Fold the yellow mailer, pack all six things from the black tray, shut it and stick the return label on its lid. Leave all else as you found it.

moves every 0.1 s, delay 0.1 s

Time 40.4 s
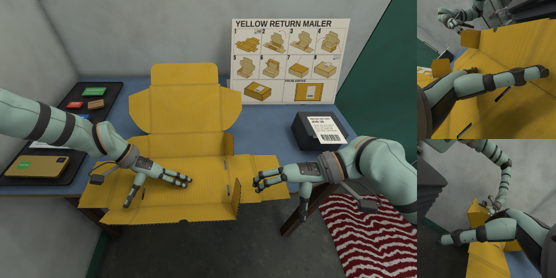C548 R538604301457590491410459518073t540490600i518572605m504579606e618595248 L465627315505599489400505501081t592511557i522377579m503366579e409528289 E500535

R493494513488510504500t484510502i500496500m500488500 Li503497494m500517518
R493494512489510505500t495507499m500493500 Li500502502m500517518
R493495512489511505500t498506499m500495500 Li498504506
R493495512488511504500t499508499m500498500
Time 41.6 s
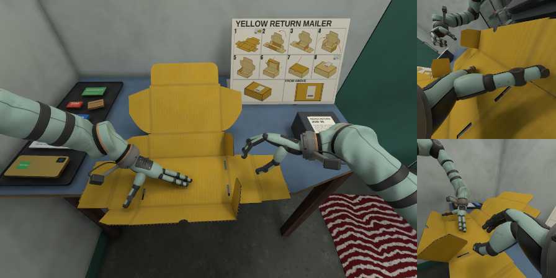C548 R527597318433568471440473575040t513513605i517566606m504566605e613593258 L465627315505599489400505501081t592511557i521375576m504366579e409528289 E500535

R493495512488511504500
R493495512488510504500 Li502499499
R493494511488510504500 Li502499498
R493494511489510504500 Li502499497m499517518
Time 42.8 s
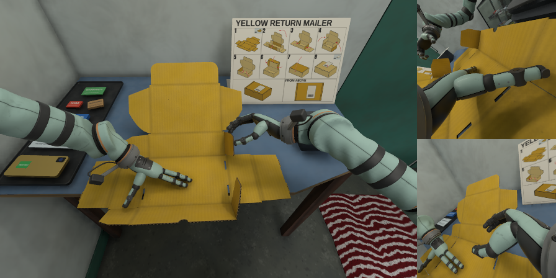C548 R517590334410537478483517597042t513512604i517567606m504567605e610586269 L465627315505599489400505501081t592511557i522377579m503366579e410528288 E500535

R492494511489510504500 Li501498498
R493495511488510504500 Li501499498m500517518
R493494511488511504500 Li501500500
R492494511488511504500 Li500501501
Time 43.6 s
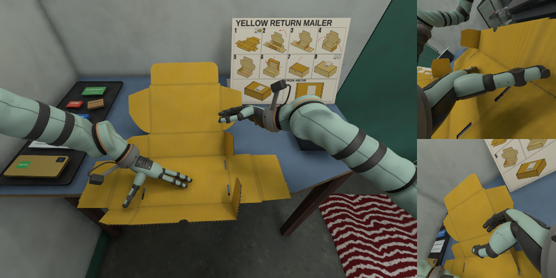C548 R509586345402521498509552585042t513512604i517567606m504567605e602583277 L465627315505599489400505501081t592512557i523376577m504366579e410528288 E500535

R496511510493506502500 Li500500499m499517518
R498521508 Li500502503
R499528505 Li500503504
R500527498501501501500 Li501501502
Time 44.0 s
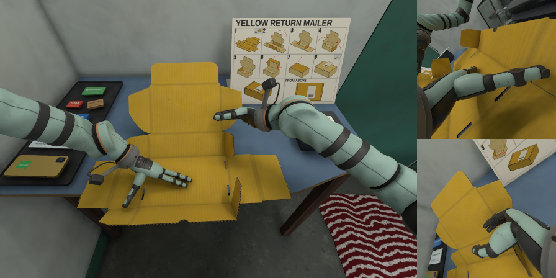C548 R508593350402518503513559579042t513512604i517567606m504567605e599587278 L465627315505599489400505501081t592512557i522377578m504366579e410528288 E500535

R501519490503501501500 Li501500499
R501505482507499501500 Li502497496
R501494477511498501500 Li502499497
R501491473513497502500 Li501503503
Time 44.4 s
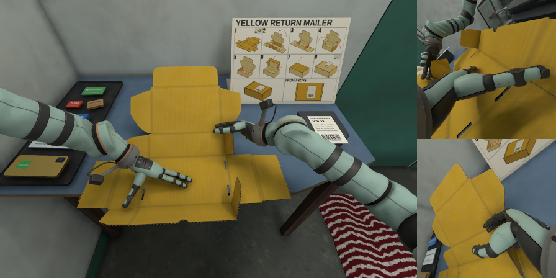C548 R508599345401516504512553584042t513512604i517567606m504567605e601593271 L465627315505599489400505501081t592512557i524376576m504366579e410528288 E500535

R501493471514496503500 Li499504505
R500497470513495503500
R498500470511494503500m499499500 Li498503505m499517518
R497502472508494503500 Li497505507
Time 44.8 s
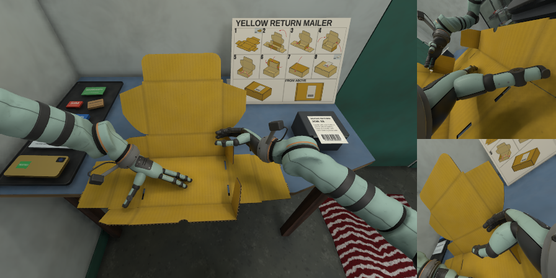C548 R508597332401512501505535593043t513512604i517567606m504567605e606599261 L465627315505599489400505501081t592512557i524378579m503366579e409528288 E500535

R497504475503494503500 Li496507508
R498506479497495502500 Li496508509
R499506485494496502500m499499500 Li496505506m501517518
R499505492495497501500 Li497503503
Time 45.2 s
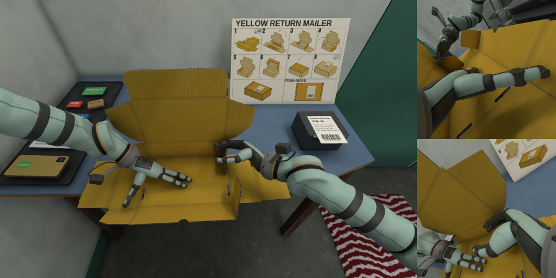C548 R507598322401509494497532595042t513512604i517567606m505566605e609599257 L465627315505599489400505501081t592512556i522379581m503367580e409528289 E500535

Li498498497m503517517
Rm496500500 Li500495492
Li500494492m504517518
L499503499i501495492m504517518
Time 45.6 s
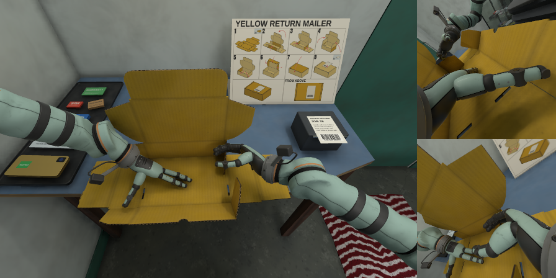C548 R507599321401509492495533594042t513512604i517567606m506566605e609599258 L465627315505599489400505501081t592512556i522377578m504366579e409528289 E500535

Rm495501500 L499488498499500506500i502498496m503517518e507486499
L499474497i501504506m501517518e500478493
Rm496502500 L501466494500499504500i500505507m499515513e495476488
Rm495503500 L504463489501498501500i499505507m497500500e489478484
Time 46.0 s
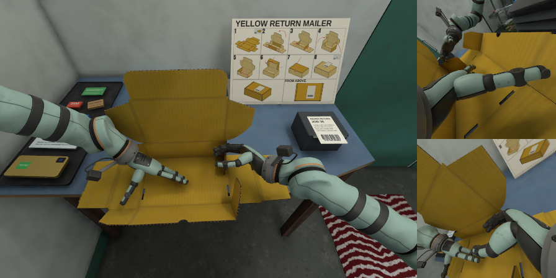C548 R507599321401509492495533594041t513512604i517567606m505565605e609599257 L465620314502599488400502500081t592512556i523376576m506381596e407521285 E500535

L509466479503497497500m498491491e482483480
L514472469504496494500m499488489e480488479
Rm494503499 L517485462504495490500m499492492
R499504499496500501500 L520499458504495487500m500496495
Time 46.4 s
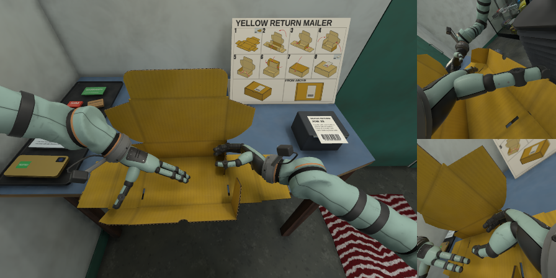C548 R507598321401509492495533594042t513512604i517567606m505566605e609599257 L470606304509599494400508495081t592512556i522379581m504374589e398516276 E500535

L520509457504494486500m500498498
Rm494503500 L520514457504493485500
L521518458505493484500
L522522462505493485500
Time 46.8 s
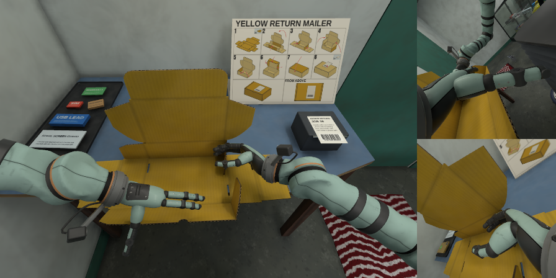C548 R507598321401509492495533594042t513512604i517567606m504566605e609599258 L480611285529596503405529487081t592512556i522379581m504371585e386536272 E500535

L523528470503492486500
Rm494502500 L525532480503492486500
L524530497503492489500
L519523511501494494500
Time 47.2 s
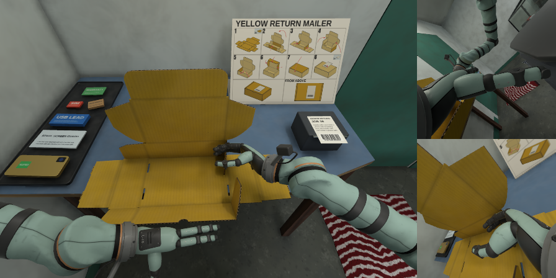C548 R507598321401509492496533594042t513512604i517567606m503567605e610599258 L491623275547588512415548478081t592512556i522379581m504371586e384569268 E500535

L509504518499497501500
L500487521498499507500
L496482522497501511500
L495482521496502514500m497500499
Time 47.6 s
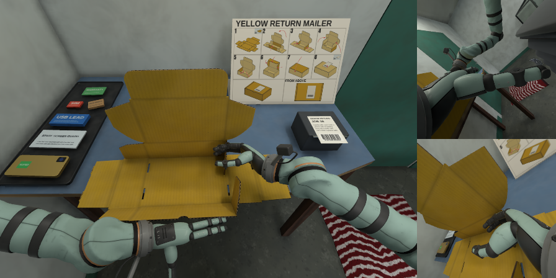C548 R507598321401509492496533594042t513512604i517567606m503567605e609599258 L494623283543590512414544475081t592512556i522379581m505371586e389560277 E500535

Rm495502500 L495485520496501515500m496499498
L495488519497501514500m494498496
L497493512498500508500m493498496
Lm491498496
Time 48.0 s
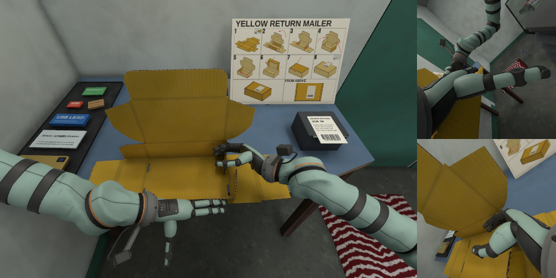C548 R507598321401509492495533594043t513512604i517567606m503567605e609599258 L491617291525597507407526476081t592512556i522379581m505372585e398540284 E500535

Lm491498497
Lm492500501
Lm493504506
Lm495506507
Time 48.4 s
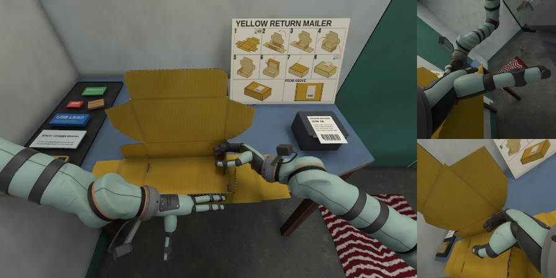C548 R507598321401509492495533594043t513512604i517567606m503567605e609598258 L491617291524597507406525475081t592512556i522379581m502371585e398539284 E500535

Rm495501500 Lm497504505
R501507498501498503500 Lm499502502
R502509497508495505500 L499501501499499501500m500498497
R501510496511493506500 Lm499494492
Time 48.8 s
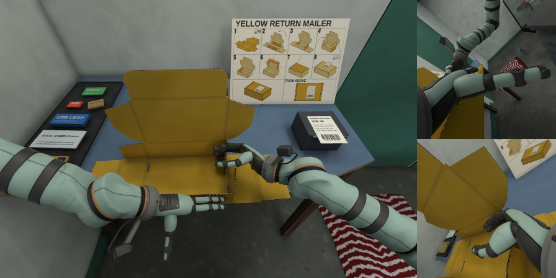C548 R508598320401508490492527596043t513512604i517567606m503567606e611597258 L491617291524597507406525475081t592512556i522379581m504374589e398539284 E500535

R500511497512494506500 Lm498494491
R502511500512498505500 Lm497494490
R503510500512500505500m496500500 Lm495494490
R500509498512501505500 Lm494495493
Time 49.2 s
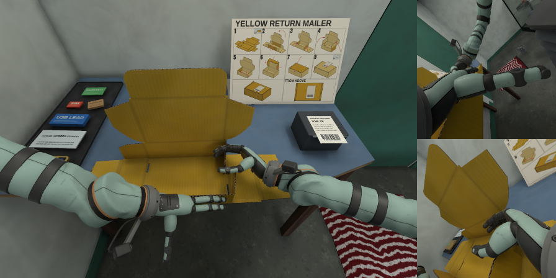C548 R508601320401504485485503599042t513512604i517567606m503566606e615583266 L491617291523597506406524475081t592512556i522379581m505370583e399538285 E500535

R498509499512504504500m497502499 Lm493500501
R495508499509507503500t497499500 Lm492506509
R492508498504509503500t493497500m498502499
R492509497501509503500t491494500m498501500e482545472 Lm494507509
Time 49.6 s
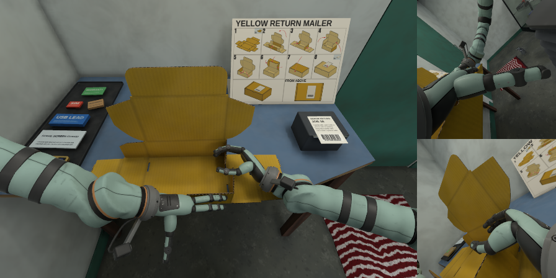C548 R507602320400501492492485599037t521517604i517567606m501567605e611594260 L491617290523597506406524475081t591512556i522379581m502370584e398538284 E500535

R493511497500507502500t490492500e481538474 Lm496507507
R496512498500505502500t488489500m499500500 Lm499504504
Rt483488499m499500500 Lm502499499
Rt480487499m499500500 Lm506493492
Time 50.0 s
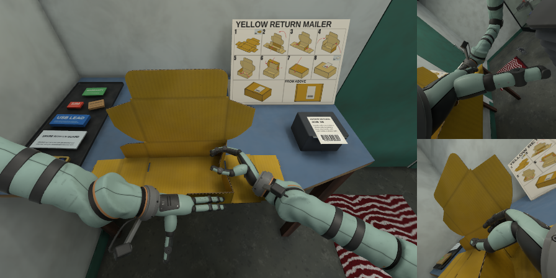C547 R505603321400501499499484599035t524519605i517567606m502567605e606605254 L491618291523597506406524475081t591512556i522379581m500377592e399539285 E500535

Rt478486498m499500500 L501499501500500500500m504494493
Rt477484498m500501501 Lm502497496
Rt476483497
Rt475482496m499501500 Lt500501499m499500500
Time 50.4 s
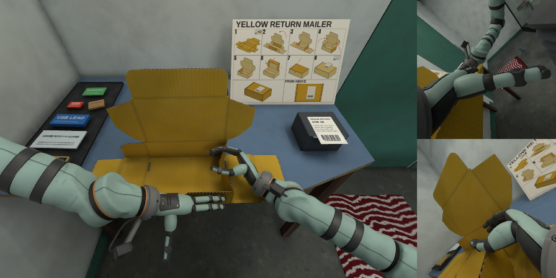C548 R505603321400501499499485599036t521518605i517567606m503567606e606606253 L491618291523597506406524475081t591512556i522379581m504371585e399539284 E500535

Rt474482495
Rt480483496
Rt493503499i500492499m499496499
R500510494t498520495i500483497m500491498 L500499500
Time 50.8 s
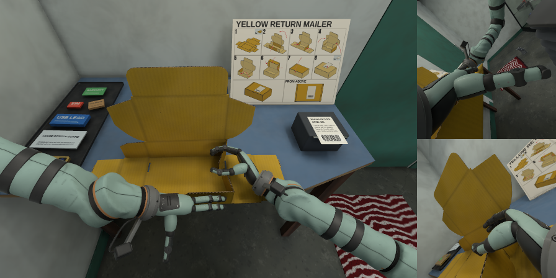C548 R505603321400501499499486599039t516514605i517566606m504566605e606606253 L491618291523597506406524475081t591513556i522379581m503371585e399539284 E500535

R499508495499502503500t499533487i500475492m500487496 L484498499500501502500
R499504497497501503500i500483495m499491498 L463497498499503504500
R498501497497501502500t497505497i500497499m498496499 L452497498498504505500
R498502498t497491504i499506502m498502501 L450497499498504506500
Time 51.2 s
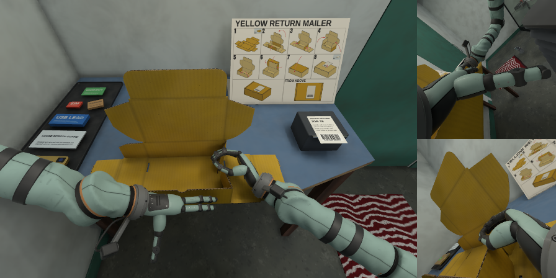C548 R505604320400501500500487599000t517541597i518548602m506558603e603609249 L480617290520598505405521478081t592513556i522379581m503371585e391532276 E500535

Rt497483506i500510502m498504501 L450497499498503507500
Rt497482506i500511503m498504502 L451497499498502507500m498500500
Rt498485504i500509502m497503501 L458497499498501506500m497500500e492480478
R500502499498500501500t499490502i500506501 L466497499498501506500m496500500e488492478
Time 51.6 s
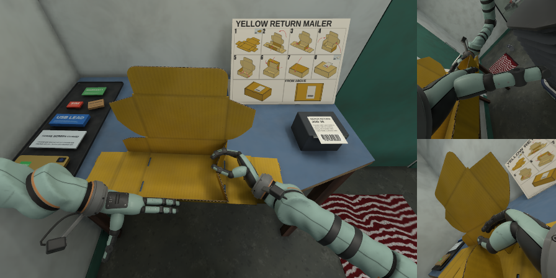C548 R505604319400500500500487599023t514525603i518559605m506563605e603610249 L458616290512599503402512482081t591513556i522379581m504371586e385521264 E500535

Rt499493501i500504500m498501500 L469498499498501506500e485500477
Rt499495500i500503500 L465498500499500506500e483504472
Rt499495500i500502500m498501500 L458498500499500507500m499500500e481508466
Ri500502500 L454497500498501508500m502500500e481512463
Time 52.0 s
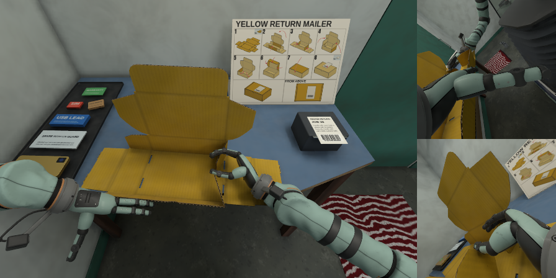C548 R505603319400499500500487599034t513518604i518564605m506566605e603609249 L443616289504600501402504483081t592513556i522379581m501371586e377523250 E500535

R501502500 L454497502498501507500m504500500e485514468
Rt500498500 L459498506498502506500m505500499e491511480
L467498512499503506500m505500499e497506495
L480499520499504504500m502499499e502502512
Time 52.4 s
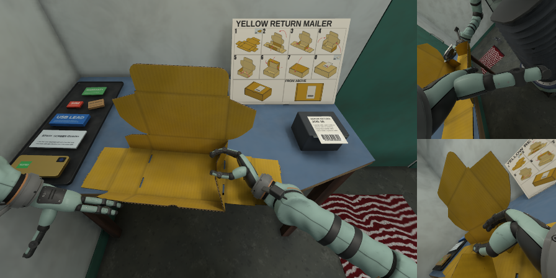C548 R505603319400499500500487599039t513515604i518565605m506567605e604609249 L424615291496600499401495486081t592513556i522379581m506372586e373527240 E500535

L496499527500504502500m498499499e507502527
L511499530500504501500m493499500e509503532
Rt500498500 L521499528500503501500m489500500e512505535
L526499525500503501500m487501500
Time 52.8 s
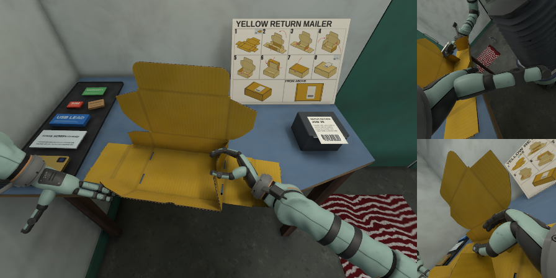C548 R505603320400499500501487599039t513515604i518565605m506567605e604609249 L423615303493600499401493492081t592513556i522379581m505371586e376529253 E500535

L529499523501503500500m488499497
L531500521501504500500m493494492
Ri500501500 L532501519501506500500m503491489
L531501514501508500500i500498498m510495495
